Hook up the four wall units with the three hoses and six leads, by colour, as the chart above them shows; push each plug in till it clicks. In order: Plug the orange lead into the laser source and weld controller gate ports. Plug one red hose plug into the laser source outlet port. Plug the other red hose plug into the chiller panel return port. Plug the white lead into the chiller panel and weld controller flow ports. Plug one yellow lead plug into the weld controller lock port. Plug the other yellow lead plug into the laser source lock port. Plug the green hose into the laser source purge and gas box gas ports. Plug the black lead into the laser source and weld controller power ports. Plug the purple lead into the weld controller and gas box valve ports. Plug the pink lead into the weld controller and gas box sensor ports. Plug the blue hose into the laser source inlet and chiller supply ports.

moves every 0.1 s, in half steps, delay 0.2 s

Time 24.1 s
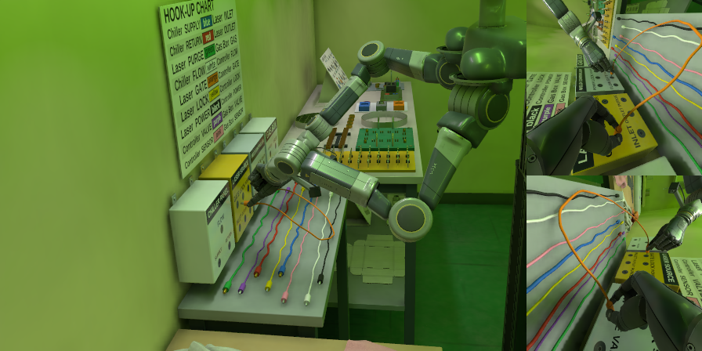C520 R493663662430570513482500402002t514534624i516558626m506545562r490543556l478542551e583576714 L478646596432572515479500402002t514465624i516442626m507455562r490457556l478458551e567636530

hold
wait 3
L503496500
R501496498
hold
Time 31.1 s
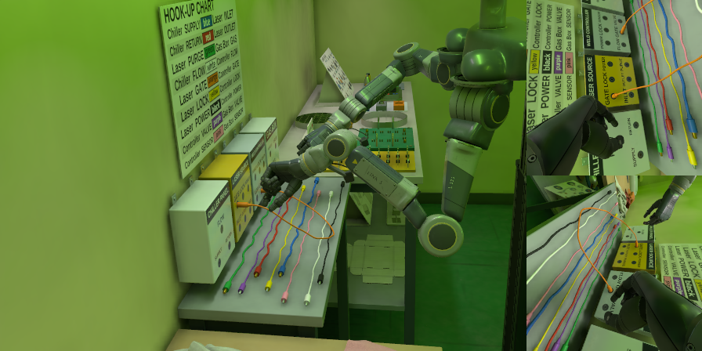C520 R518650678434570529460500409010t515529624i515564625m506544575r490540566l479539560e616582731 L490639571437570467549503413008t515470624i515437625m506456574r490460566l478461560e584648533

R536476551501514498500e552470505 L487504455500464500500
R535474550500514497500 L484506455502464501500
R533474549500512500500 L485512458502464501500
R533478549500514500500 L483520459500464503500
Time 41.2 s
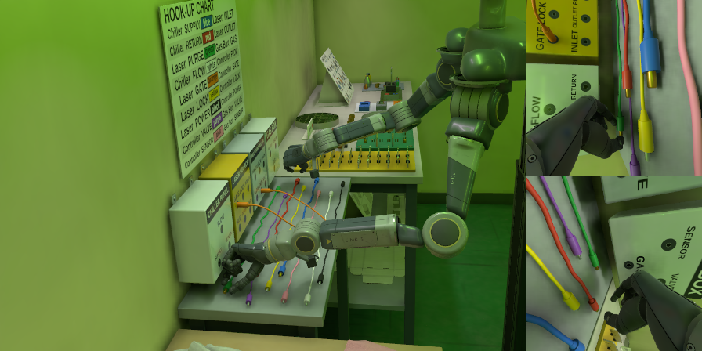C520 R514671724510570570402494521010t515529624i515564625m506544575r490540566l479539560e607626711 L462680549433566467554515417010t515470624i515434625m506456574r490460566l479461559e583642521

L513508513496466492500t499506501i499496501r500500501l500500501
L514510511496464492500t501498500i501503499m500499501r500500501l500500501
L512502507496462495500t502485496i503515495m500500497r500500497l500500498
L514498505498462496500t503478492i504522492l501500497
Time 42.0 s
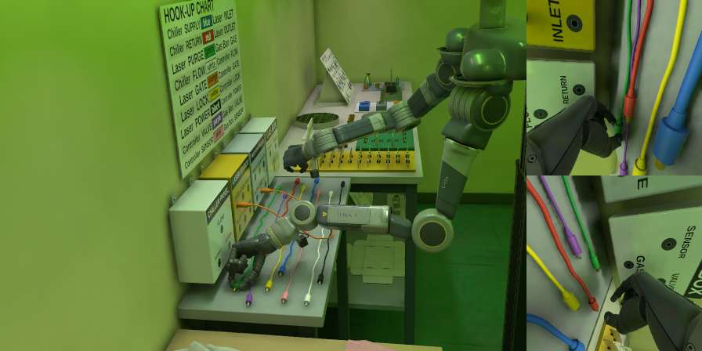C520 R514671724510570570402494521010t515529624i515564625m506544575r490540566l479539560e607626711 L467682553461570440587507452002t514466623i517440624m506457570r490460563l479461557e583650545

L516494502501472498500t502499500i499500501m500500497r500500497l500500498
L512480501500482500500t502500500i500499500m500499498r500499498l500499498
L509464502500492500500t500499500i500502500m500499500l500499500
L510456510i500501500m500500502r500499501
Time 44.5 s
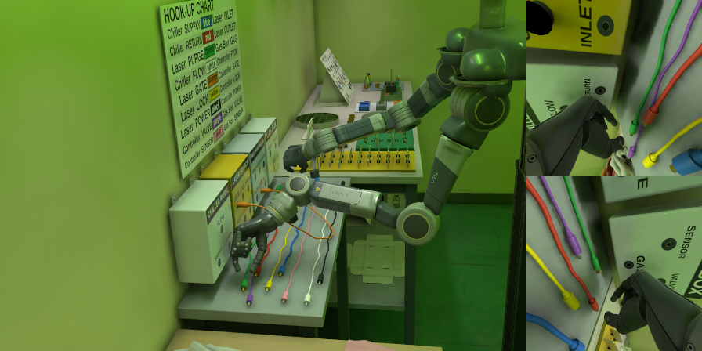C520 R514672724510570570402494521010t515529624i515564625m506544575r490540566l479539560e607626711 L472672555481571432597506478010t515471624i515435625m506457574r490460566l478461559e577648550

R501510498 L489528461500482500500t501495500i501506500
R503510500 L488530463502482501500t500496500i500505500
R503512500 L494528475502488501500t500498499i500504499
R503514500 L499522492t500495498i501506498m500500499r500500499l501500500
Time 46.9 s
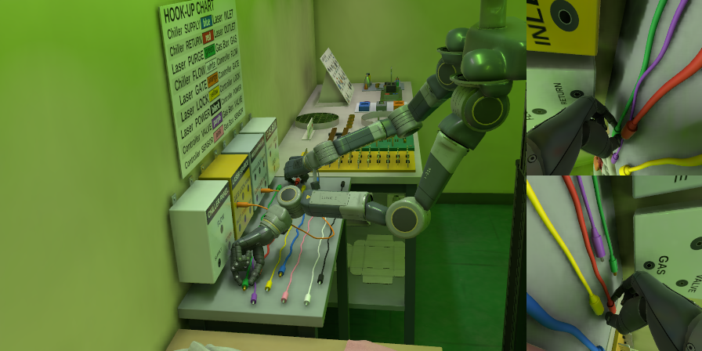C520 R514682724510570570402494521009t513529624i515564625m506544575r490540566l479539560e607629708 L472682556491571430600506493002t513466623i516441624m506456570r491460562l479460556e572645554

Rt502505500i501495500 Lt505478492i504521491m500500497l500500498
Rt502505500i501494500 Li503521491m500500497r499499497l500500498
Rt502504499i501495499 Lm500500497l500499498
Rt503514495i502486494m500500497r500500498l500501498 Lt504478492i502522491
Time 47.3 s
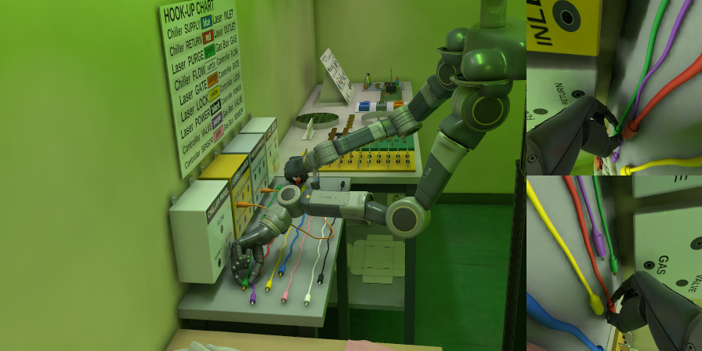C520 R514682724510570570402494521005t513532624i516560626m506544574r490540566l479539560e607629708 L471682556491571430600506493002t514465623i518441624m506456567r491460559l479460554e572645554

Rt504523491i504478490r500500497l501500497 Lt504480493i503520493m500499498r500499499l500499499
Rt504525490i504476489m500500497l501500497 Lt504477491i501522490r500498499l500499499
Rt504522492i503479491m500500497r500500497l501501497
R501504496t505523491i502477489m500500497r500500497l501500497 Lt506480493i503520492
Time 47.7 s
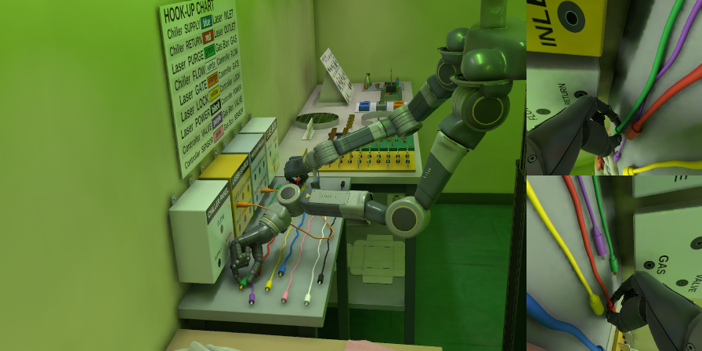C520 R514682724510570570402494521003t513533624i517558625m506544572r490540564l479539558e607629708 L471681557490571430600507493000t511464623i523442625m506456564r490459557l478459552e572645554

Rm500500497r500500497l500500498 Lt507477492i503522491r500499499
Rm500500497r500500497l500500498 Lt507476491i503523490
Rt505522492i504480491m500500497l500500498
Rt505524490i504478490m500500497r500501497l500501498
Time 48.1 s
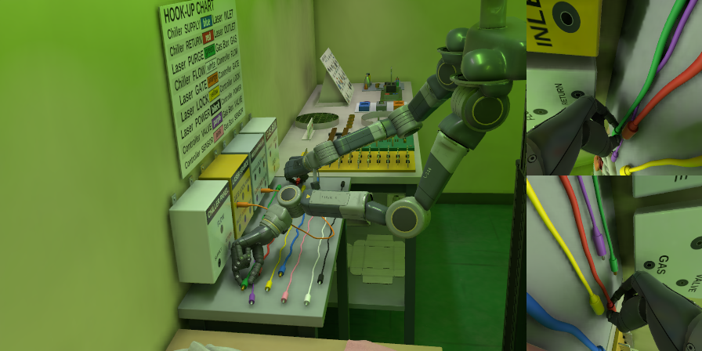C520 R514682724510570570402494521002t513533624i516558625m506544569r490540561l479539555e607629708 L472682557491571430600506493002t510466623i516442625m506455563r490458556l478458551e572645554

R502498501m500500497l500501498 L501492496
R502498501t506523491m500500497 L498478493
R505496506m500501498r499501499l500501499 L490468480500504500500t506479493i502520492
R506496512 L488470463500510500500t505486496i500513495
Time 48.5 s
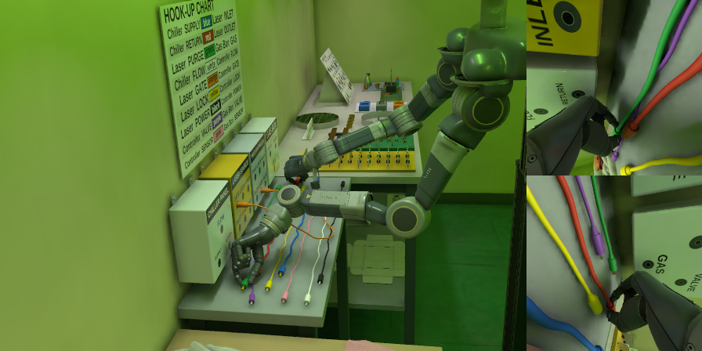C520 R514681724510570571402493521002t513534624i519558625m506544565r490541558l479540552e607629708 L472681556491571430600506493002t511465624i517442625m506455563r490457556l478458551e572645554

R506496515t505516495i500484494m500501499r500501499l500501499 L488482447499516502500t505489497i500511496
R506496515t505510497i499490496r500501499 L488498440499520502500
R506496515r500502499 L492510451500516500500t504486496i502512496
R505498514i500490497e501492508 L496520472500508500500t502486496
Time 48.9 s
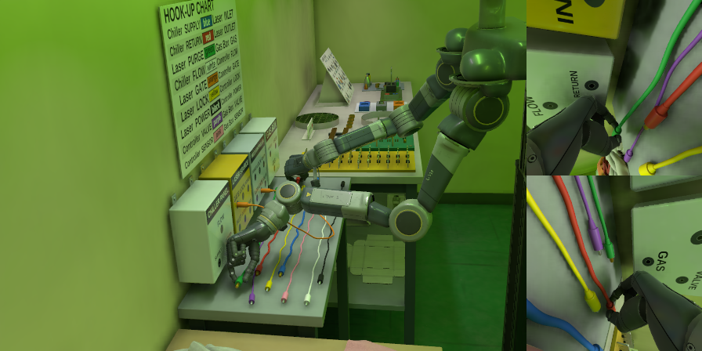C520 R514681726510570570402494521003t514534624i518558625m506545563r490541557l478541551e608629709 L469676549486571431599506486003t512466624i516441625m506455563r490457556l478458551e574646550

R503498515t502511497 L498522486t502488496i502511496
R505498514 L501522493t501488496
R504498508t500510497i502489496 L502514497
R503498502 L504504498
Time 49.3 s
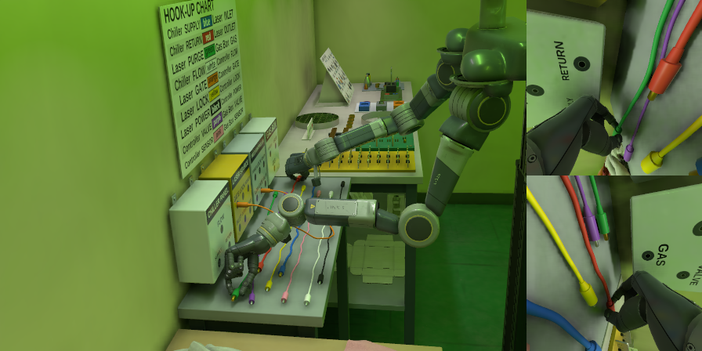C520 R515681730510570570402494521004t517533624i516559626m506545562r490543556l478542551e609628711 L467680542481571432598506479003t513466624i516441625m506455563r490457556l478458551e577647547

hold
hold
hold
hold
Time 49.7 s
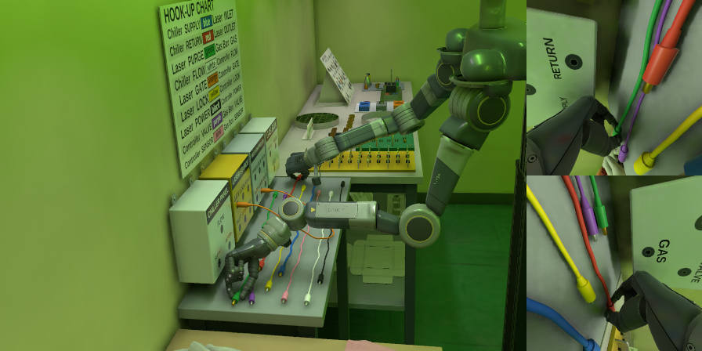C520 R515681731510570570402494521004t516533624i516559625m506545562r490543556l478542551e610628711 L467682541481570432598506479003t512466624i516441625m506455563r490457556l478458551e577648547

Lt501494499i501505499
Rt499511497 Lt500501500i500499500
L501500498t500502500i500498500
Lt500503500i499497500
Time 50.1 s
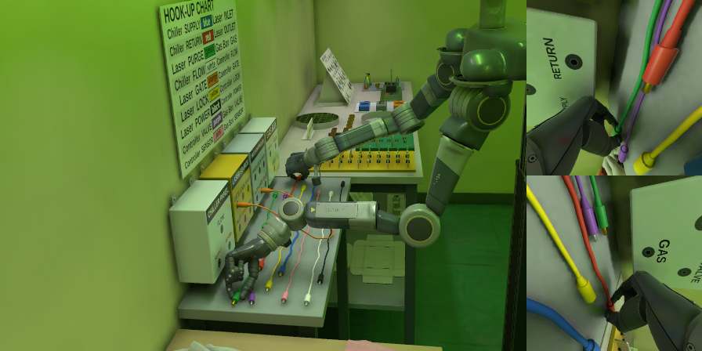C520 R515681731510570570402494521004t516533624i516559625m506545562r490543556l478542551e610628711 L467682541481570432598506479003t512466624i516441625m506455563r490457556l478458551e577648547

Lt500503500i499496500
Lt501504500i499495500m500501503r500502502l500501502
Lt502503500m500500504r500501503l501502503
Lt503502500m500501508r500502507l501502506
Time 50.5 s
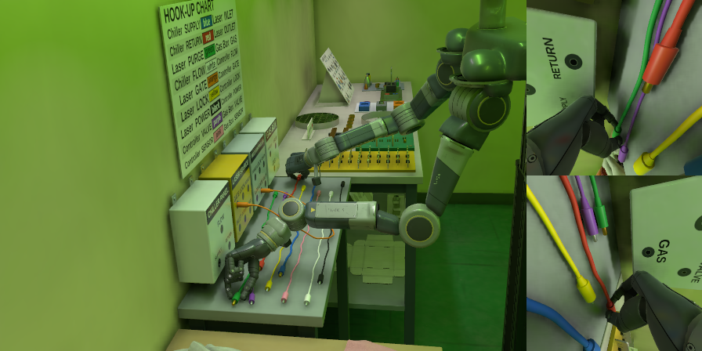C520 R515681731510570570402494521004t514533624i516558625m506545562r490543556l478542551e610628711 L467682541481570432598506479008t512470624i516437625m506455563r490457556l478458551e577648547

Ll500501503
Lt503501500m500499504
L503498500t503501500m500500502r500500502l500500502
L503496500t504501501m500500502r500500502
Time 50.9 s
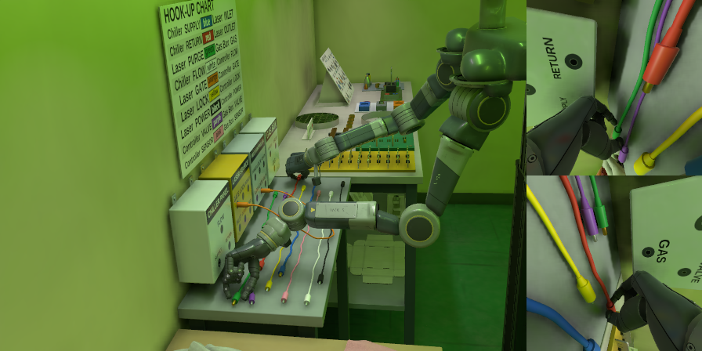C520 R515681731510570570402494521004t514533624i516558625m506545562r490543556l478542551e610628711 L467682541481570432598506479012t513472624i515433625m507457570r490460562l479460556e577648547

L501490498m500501503r500500502
L501480498r500500502l500500502
L501462498
L503448500t499498500l501501501
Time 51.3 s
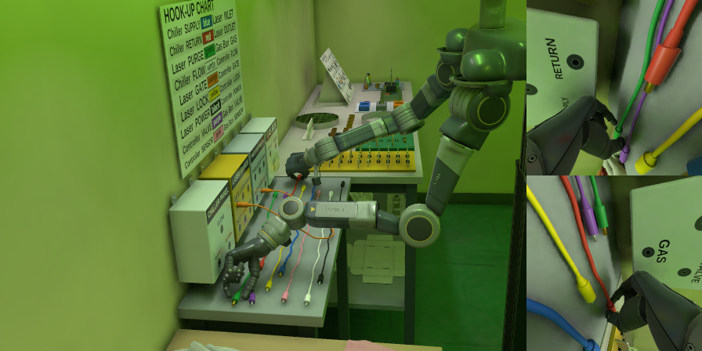C520 R515681731510570570402494521004t514533624i516558625m506545562r490543556l478542551e610628711 L467681541481571432598506479013t516473625i515433625m507457573r490460564l478460558e577648547

L514454505t498495499i500503500
L532470515t499490497i501508498m500500498r500500499l501500499
L555480527t499500500i500501500m499500500r500500501l500500501
L573476539500502500500l500500501
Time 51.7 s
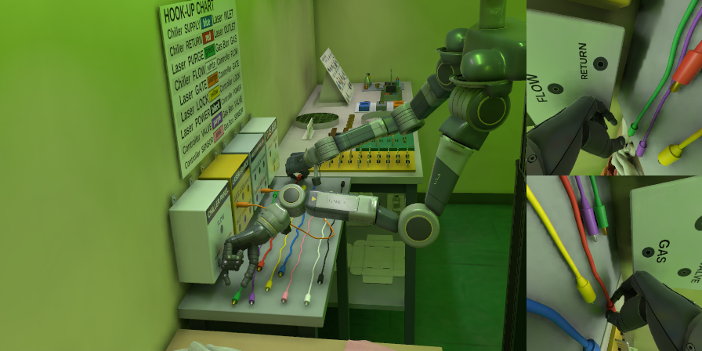C520 R515681731510570570402494521004t514533624i516558625m506545562r490543556l478542551e610628711 L468672542481571432598506479011t516471625i515434625m507457574r490460566l479461559e577647547

L576476552r500500501
L571480562t500502500
L547492570
L518506575e480492510
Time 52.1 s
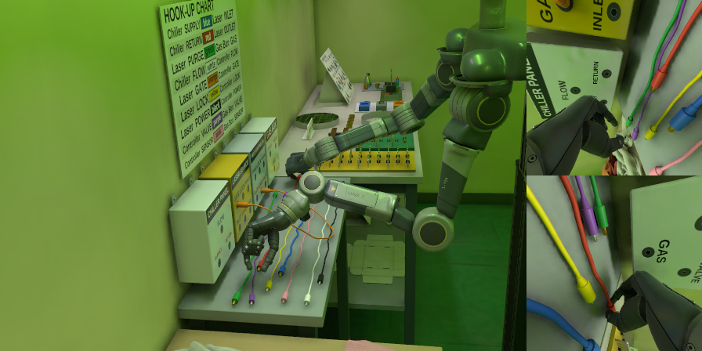C520 R515681731510570570402494521004t514533624i516558625m506545562r490543556l478542551e610628711 L482667551480571432597507478009t515471625i515435625m506457574r490460567l479461560e587652549

L492516575
L479520570
L476520560
L479516550
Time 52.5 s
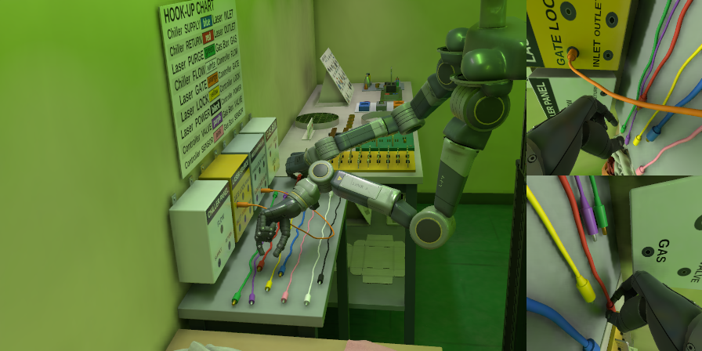C520 R515681731510570570402494521004t514533624i516558625m506545562r490543556l478542551e610628711 L487668567480570432597506478010t515471624i515435625m506457574r490460567l479461560e584651552

L487510533
L496504512
L500500500
hold
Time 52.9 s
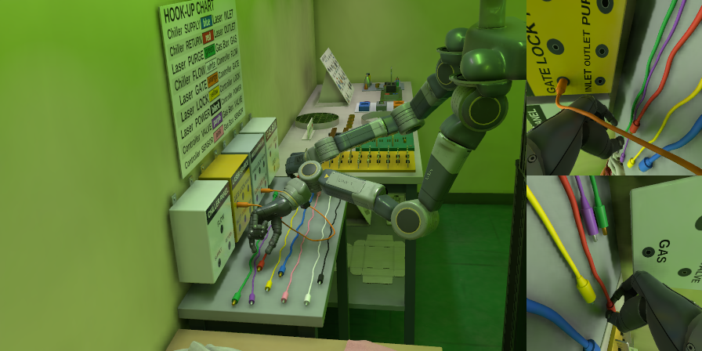C520 R515681731510570570402494521004t514533624i516558625m506545562r490543556l478542551e610628711 L482672578480570432597506478010t515471624i515435625m506457574r490460566l479461560e576647556

hold
hold
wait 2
L501500496
hold
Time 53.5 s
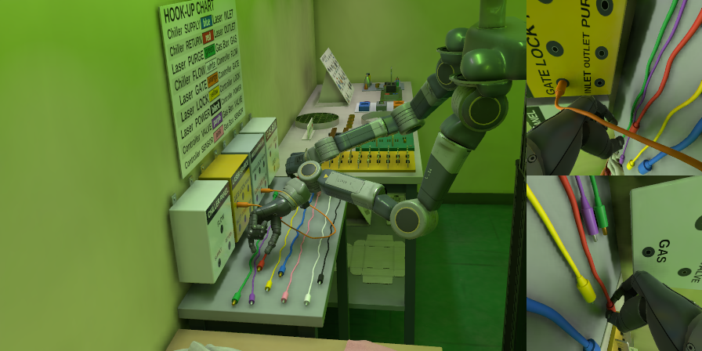C520 R515681731510570570402494521004t514533624i516558625m506545562r490543556l478542551e610628711 L482672578480571432597506478010t515471624i515435625m506457574r490460567l479461560e576647556

hold
L502500501
L507512511
L514524518
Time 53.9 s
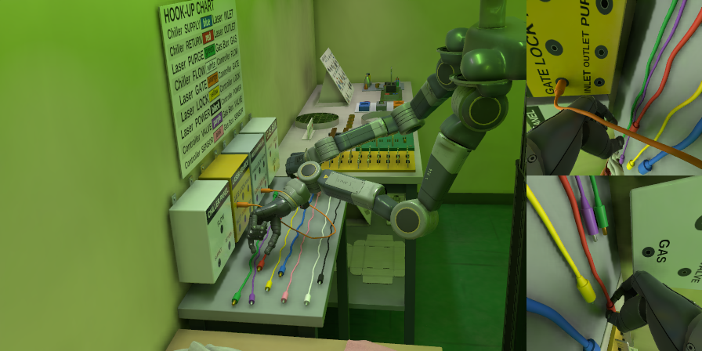C520 R515681731510570570402494521004t514533624i516558625m506545562r490543556l478542551e610628711 L482672578480571432597506478010t515471624i515435625m506457574r490460567l479461560e576647556

L516528522
L513526523
L508522519
L504520511
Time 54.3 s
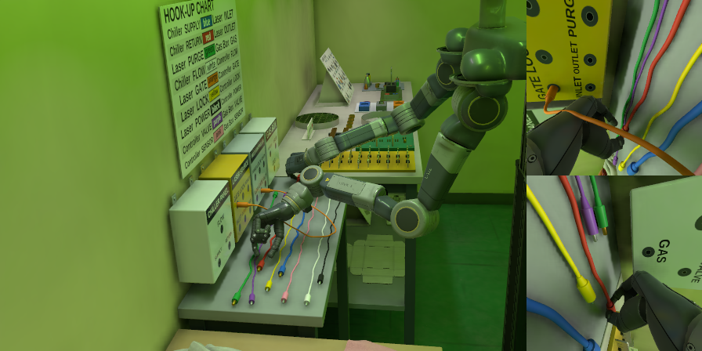C520 R515681731510570570402494521004t514533624i516558625m506545562r490543556l478542551e610628711 L484677583480571432597506478010t515471624i515435625m506457574r490460567l479461560e577648557

L500514500
L497508490
L495504486
L495500484
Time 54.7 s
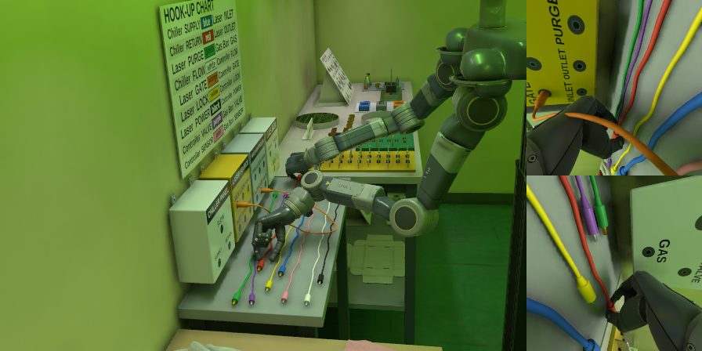C520 R515681731510570570402494521004t514533624i516558625m506545562r490543556l478542551e610628711 L484681584480570432597506478010t515471624i515435625m506457574r490460567l479461560e577648559

L493500479
L494500478
L496502479
L498506483
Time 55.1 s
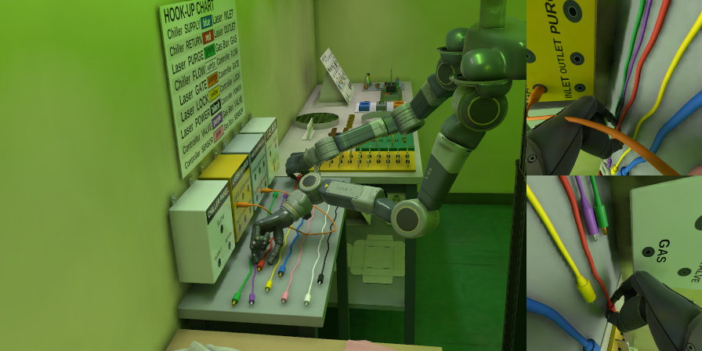C520 R515681731510570570402494521004t514533624i516558625m506545562r490543556l478542551e610628711 L483682581480570432597506478010t515471624i515435625m506457574r490460567l479461560e577648558

hold
hold
L502504494
Lt502501501
hold
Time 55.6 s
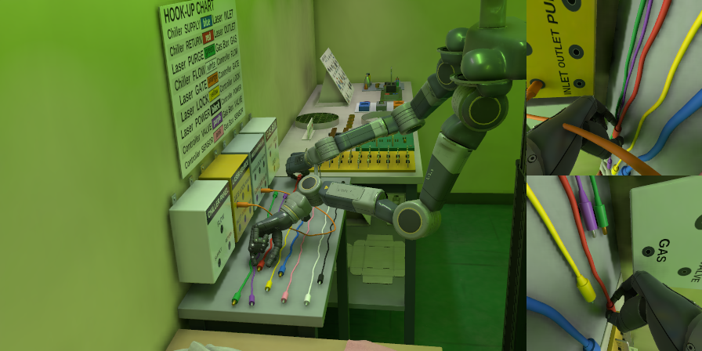C520 R516681731510570570402494521004t514533624i516558625m506545562r490543556l478542551e610628711 L482682579480570432597506478010t514471624i515435625m506457574r490460567l479461560e578648557

hold
Lt503501500
L503504492t502496500i500503500
Lt501495500i500504500
Li500505500
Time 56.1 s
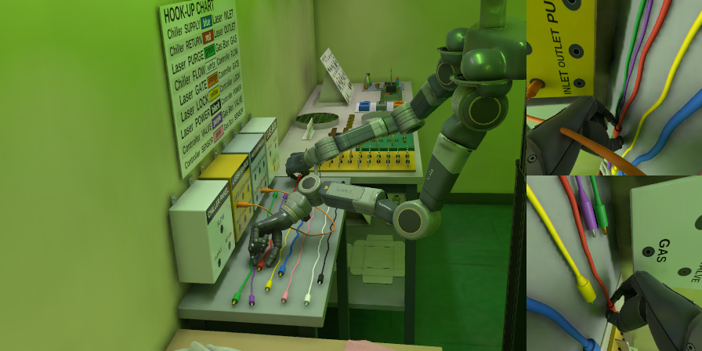C520 R516681731510570570402494521004t514533624i516558625m506545562r490543556l478542551e610628711 L482682578480570432597506478009t514470624i515435625m506457574r490460567l479461560e578648557

Lt501495500i501506500
Lt501495500i501506500
Lt501495499i501506499
L504506495t502484495i503517494m500500498r500500497l500500498
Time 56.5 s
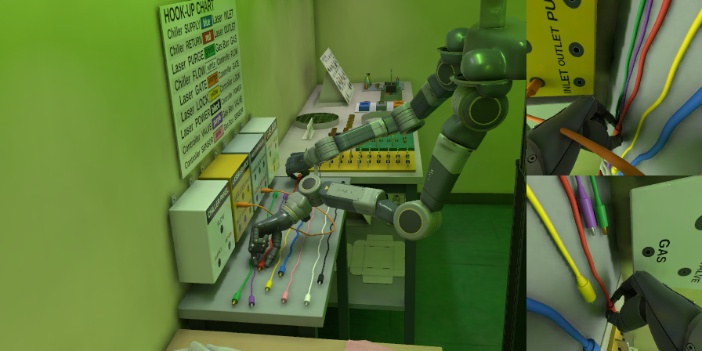C520 R515681731510570570402494521004t514533624i516558625m506545562r490543556l478542551e610628711 L482682578480570432597507478004t514466625i515438626m506457574r490460567l479461560e578648556

Lt503475490i505526489m501500497
Lt504472488i506529487r500500497l501500497
Lm500500497r500500497l501499497
Lm500500497r500500497
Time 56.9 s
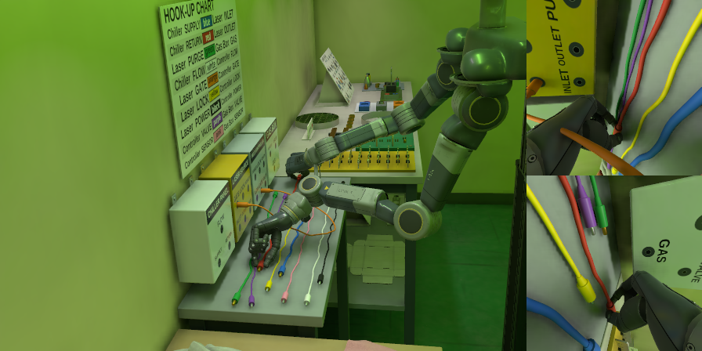C520 R515681731510570570402494521004t514533624i516558625m506545562r490543556l478542551e610628711 L482682578479570432597507478001t514464624i515439626m506457572r490460564l479461558e578648556

Lm500500497r500500497l500500498
Lm500500497r500500497l500500498
R501496496 L505504496
R500480490500496500500 L508488496501504498500m500500497r500499497l500499498
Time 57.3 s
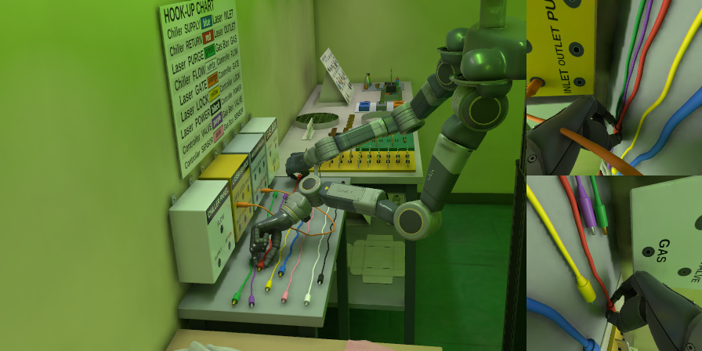C520 R515681731510570570402494521004t514533624i516558625m506545562r490543556l478542551e610628711 L482682578479570432597507478001t514464624i515439626m507457568r491460561l479460555e578648556

R503464480500492500500 L512470494501508498500
R526456470496486499500 L517452491502512497500t503476490i505526489m500500497l500499498
R551456461492480497500 L527446488505518494500t502483494i503519493r499499498l500499498
R573462458488476496500t501513496e580490527 L534450486508522493500t502487496i503515495m500499498
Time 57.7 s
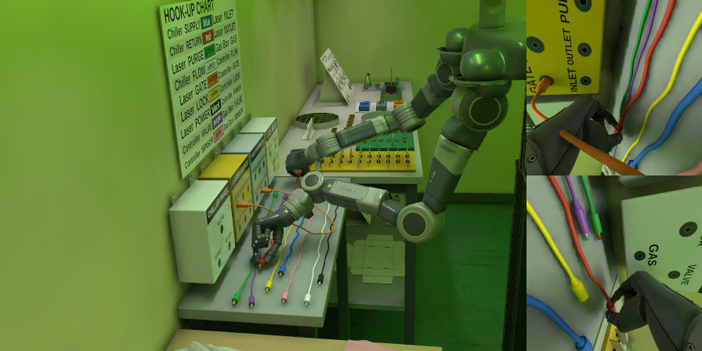C520 R516676728507571570401494516004t514533624i516558625m506545562r490543556l478542551e611627712 L483677577477571433596506474001t514464624i515440626m507456565r491459558l479459553e580649555

R587472456485472493500t501515495i502487495e598484528 L538456484509526492500t502486495i503516494r499499499l500499499
R594476457485470493500t502518494i503484494e604478522 L538458481510526490500t502486496i503515495m500499499r500498499
R596478455484470495500t502520493i503482493e607466519 L538458481510526490500t502485495i502516495
R594478454483470492500t503522491i503479491 L538460481509528489500t502482494i502518494r500499500
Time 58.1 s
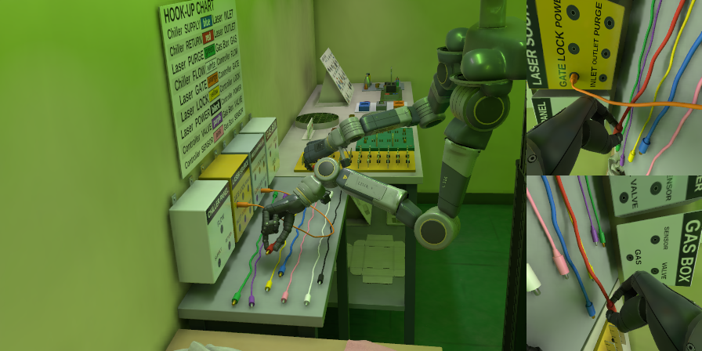C520 R532669719496577564400498497004t513533624i516558625m506545562r490543556l478542551e629625718 L490667575470576443590503457002t514465625i516440626m507455563r490458556l478458551e589652552

R592476450483468492500t504524491i503477490 L539460482509528489500t502484495i502516495
R587476446485468493500 L540460481510528490500t502482494i503518494
R580474443485468493500 L543462477510530490500t503480493i504521492
R567472436488466493500 L546464477507532491500t503477491i504524490
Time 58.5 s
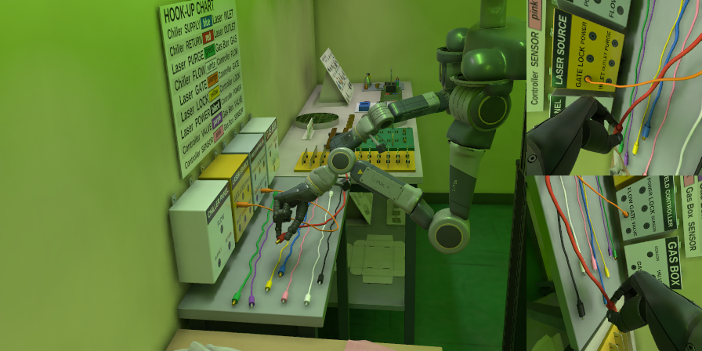C520 R552663708485584552404500473003t512534624i517558625m506545562r490543556l478542551e652616721 L499658572465583455579500439002t514464625i515439626m507455563r490457556l478458551e595654550

R557470430489466494500 L548466477507532491500t503475490i504526489
R543468425489466494500 L551470476505532491500t504473489i502528487
R530466419491466495500 L552472475503534492500t508474489i498528487
R513466411495468496500t506520492i502479491 L555476474503536492500t511475489i502528487
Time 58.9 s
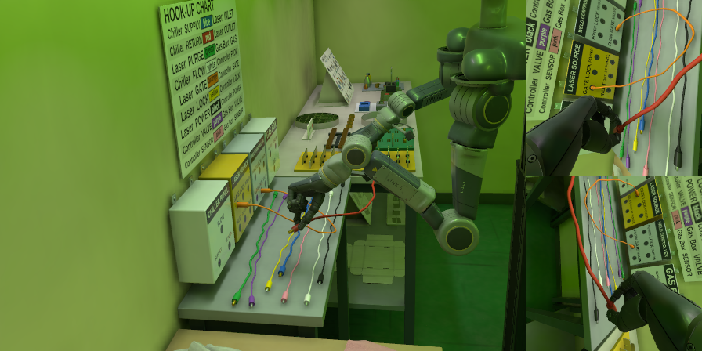C520 R565657694477588540414501449002t512535624i518559625m506545562r490543556l478542551e666599723 L509650568461587470562500421000t510462624i522441626m507455563r490457556l478458551e598654548

R500466409497468498500t506518493i502481492 L555480474503536492500t511473489i505527488
R485466408498468499500t505510497i499489496e414492532 L548484477501534496500
R474468409500470500500t505509497e390504528 L542486479500532497500
R464474409500474503500e373516520 L531490483501530498500
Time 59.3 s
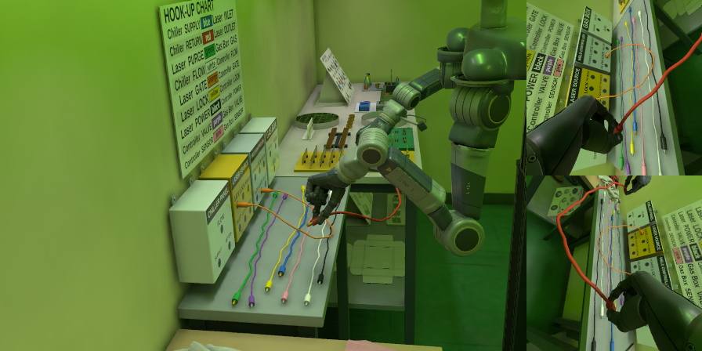C520 R567650674470590531429501430002t513535623i521558626m506545562r490543556l478542551e659590728 L521645563458589483538500408001t515464625i516440626m507455563r490457556l478458551e599655547

R455478412501476506500i500490497e364526503 L517494485500528500500
R445484414502476507500 L501498488500526503500t504475490i504525490
R440490418504478508500 L489498494502522504500t503478491i503522491
R435494424504480508500t501512497i502488496 L478502498501520506500t503485495i503515495
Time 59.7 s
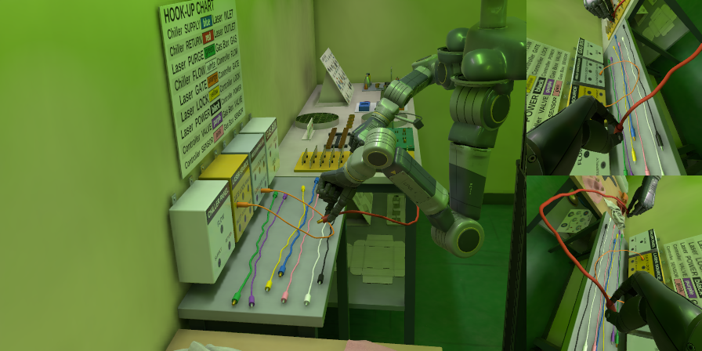C520 R557644654462589525445500417004t516533624i516559626m506545562r490543556l478542551e632593732 L526643561454588493516500401001t516464625i516440626m507455563r490457556l478458551e598654545

R431498429503482510500t501514496i502485495 L469504501499518507500t502486495i502514495e482494481
R426502432503484512500t501516494i503483493 L461506505500516510500
R423504436505486514500t502519493i504480492 L454508507500514513500t502485495i502516495
R423508440505486514500t502521492i504478491e422502450 L447508510500512513500t502486495i502514495
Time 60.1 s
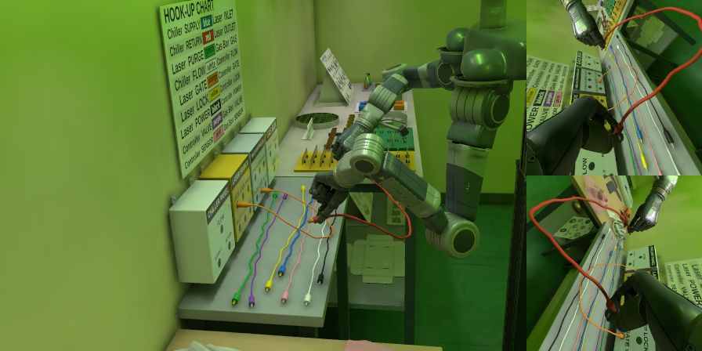C520 R542644637454586521458500409003t515534624i516559626m506545562r490543556l478542551e604597725 L519643561449586500501501400002t516465625i515440626m507455563r490457556l478458551e594653542

R422510444503488512500t503524490i503477489 L446510511501512511500t502484495i503515495
R421510449504488511500t504523491i501477489 L446510511501512511500t502486495
R423510453504488511500 L446510511501510511500t502483494i503517494
R425512457501490511500t507523491 L444510510501510511500t502480493i502519493
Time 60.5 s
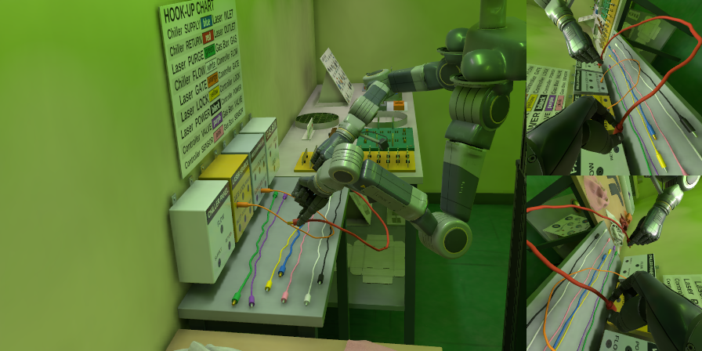C520 R523646624444581519467500406002t513534623i518558625m506545562r490543556l478542551e587598714 L507646563442581506491501400002t516465625i516440626m507455563r490457556l478458551e589651539

R425512460503490510500 L446512511500510510500t502478492i503522492
R426514465501490508500 L446514511500508510500t503476490i504524490
R428516472501492508500e466488456 L443516512499506507500t504474489i505526488
R431520485501494506500 L442518513500504503500t504473488i502528487
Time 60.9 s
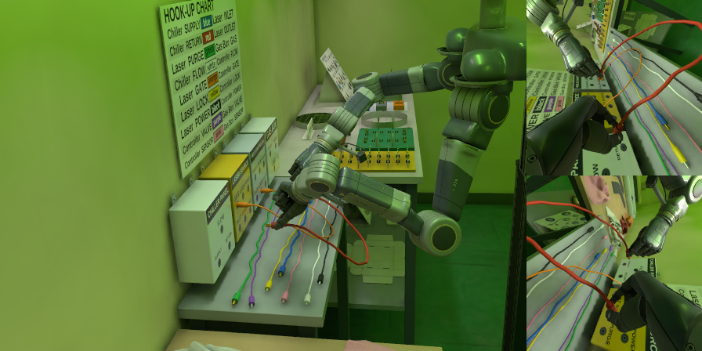C520 R506648613438577517474501403003t514533624i516558625m506545562r490543556l478542551e576598702 L494649566437577511483500401002t515464625i516440626m507455563r490457556l478458551e583648537

R432522493500496503500 L442520513500504503500t507474489i499528487
R440522499500498500500t503524490i504478490 L447520512t510474489i503527487
R450516502499498502500 L456516511500502500500
R472508504499498502500 L475508506
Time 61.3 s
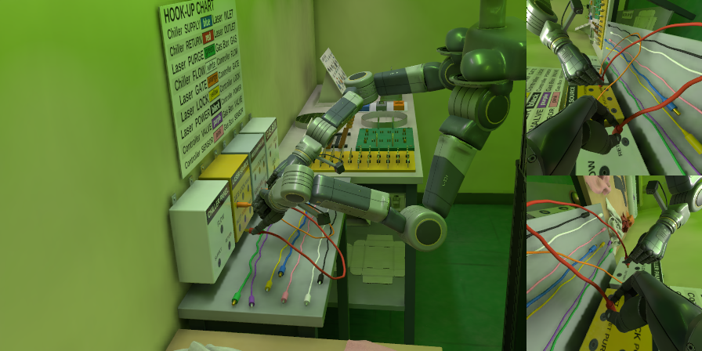C520 R490653609436575515478501402003t515533624i516558625m506545562r490543556l478542551e569596692 L480653568435575514479500402001t512464624i516440626m507455563r490457556l478458551e575644536

Rt503521492i501479491 Lt505475490i504524490
Rt504513496i499486495 Lt503477491i504521492
Rt505509497i496490496 Lt500484495i501514495
Rt507509498i495490496 Lt501486495i498514495
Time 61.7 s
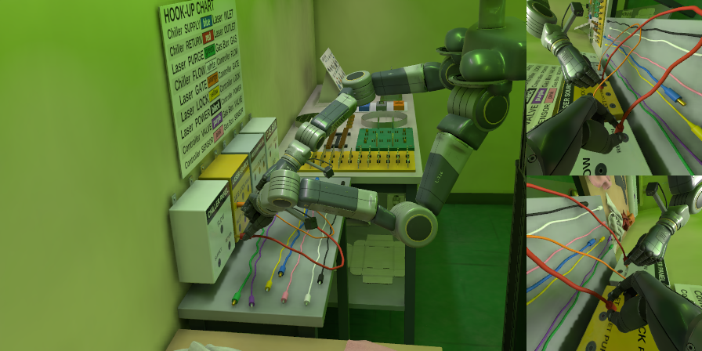C520 R485655609435575514479500402001t512535623i523557625m506545562r490543556l478542551e566594688 L475655569436575514478500402002t518465625i519440626m507455563r490457556l478458551e570641536

Ri499490496
R502500504t504511497 L502500504i502513496
hold
hold
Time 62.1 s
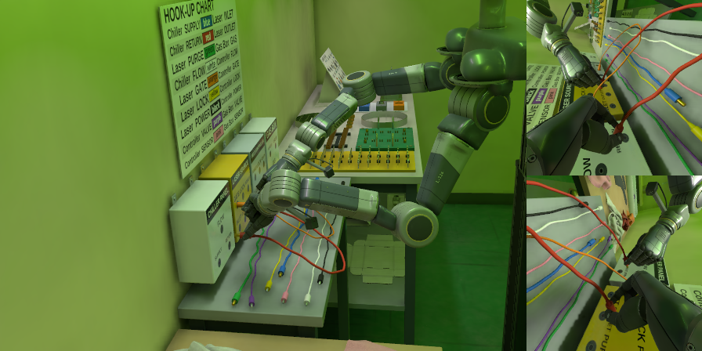C520 R485655609435575514479500402004t516532624i516558625m506545562r490543556l478542551e566594688 L475655569436575514479500402002t516465625i515440626m507455563r490457556l478458551e570641537

Rt500511496i501491497
hold
hold
hold
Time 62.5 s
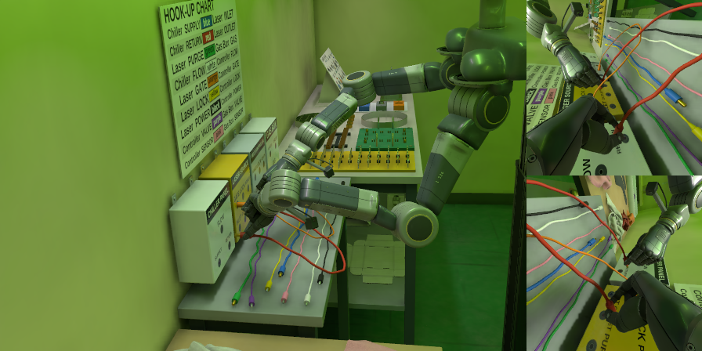C520 R485655610435575514479500402004t516533624i516559625m506545562r490543556l478542551e566594688 L475655570436575514479500402002t516465625i516439626m507455563r490457556l478458551e570641537

R500510503500496497500 L499508502500504500500
R495520504498492493500 L496518502500506497500
R492524504497490490500 L493522502498508496500
R490526503499490492500 L490524503498510496500
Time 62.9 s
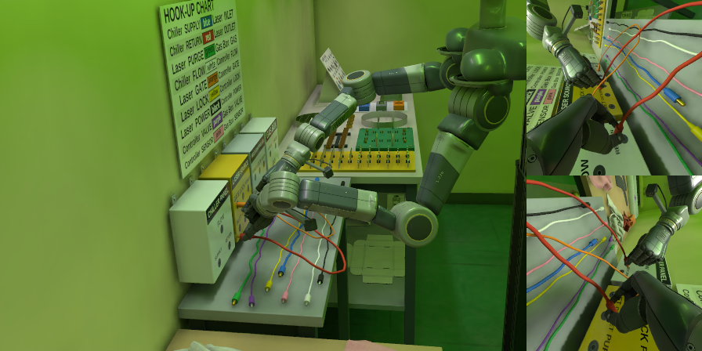C520 R484657610436576513481500402004t515533624i516559625m506545562r490543556l478542551e566594688 L475657570436575516477500403002t516465625i516439626m507455563r490457556l478458551e570641537

R490522503498492493500e498528483 L492520504
R492516504498496496500 L493512502500502497500
L499504502t501486496i502514495
R504500501t500511497i502490497 L502500501
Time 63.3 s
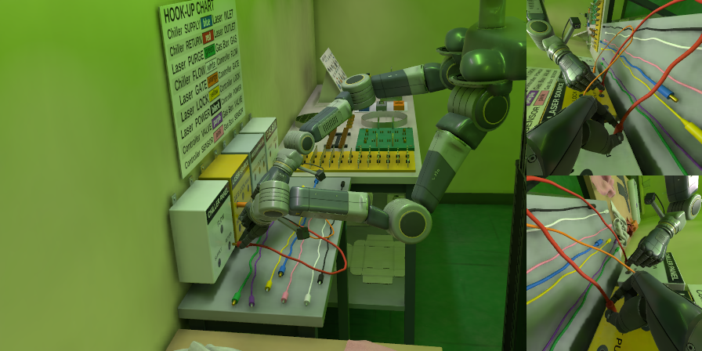C520 R481663610440580508487500401004t515533624i516559625m506545562r490543556l478542551e565596685 L472662570439577518472500404002t516465625i516439626m507455563r490457556l478458551e567639537

R504498501
hold
hold
hold
